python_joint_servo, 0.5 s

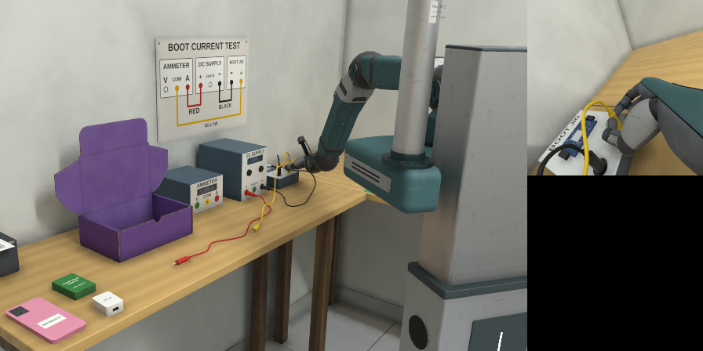R joints -1 83 67 -37 74, 827 57 53, 66 60 -46, 66 -75 -3, 1, tips 19 35 106, 18 57 109, 6 45 63. Torso joints 739. Base. Camera -822 677 544, 91 -29 -28, -30 -95 3
arm.servo_j([-0.026, 1.446, 1.172, -0.654, 1.296])
arm.gripper.move(0.001)
arm.move_thumb(0.019, 0.035, 0.106)
arm.move_index(0.018, 0.057, 0.109)
arm.move_middle(0.006, 0.045, 0.063)
torso.move(0.739)
base.move(0.000, 0.000, 0.000)

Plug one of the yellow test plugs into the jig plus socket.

arm.servo_j([-0.025, 1.444, 1.172, -0.651, 1.295])
arm.gripper.move(0.014)
arm.move_thumb(0.018, 0.027, 0.107)
arm.move_index(0.017, 0.067, 0.108)
arm.move_middle(0.006, 0.044, 0.071)
